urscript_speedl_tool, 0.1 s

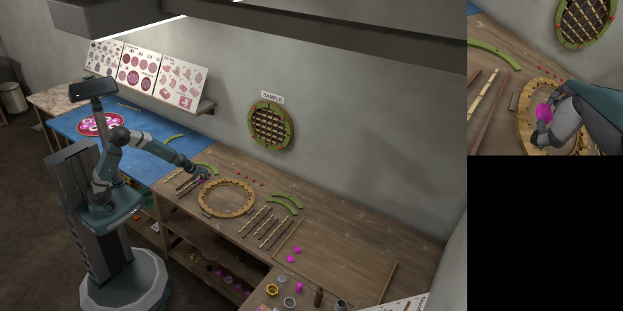R -199 1294 1510, 0 100 0, 90 0 43, 20, tips 17 22 106, 17 71 108, 7 44 63. Base. Camera 1393, -1 59 81, 100 1 0

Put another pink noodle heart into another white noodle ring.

speedl(in_tool([0.000, 0.000, 0.000, 0.00, 0.00, 0.00]), a=5)
rq_move(242)
set_thumb([0.000, 0.000, 0.000])
set_index([0.000, 0.000, 0.000])
set_middle([0.000, 0.000, 0.000])
set_base([-0.324, 0.000, 0.00])
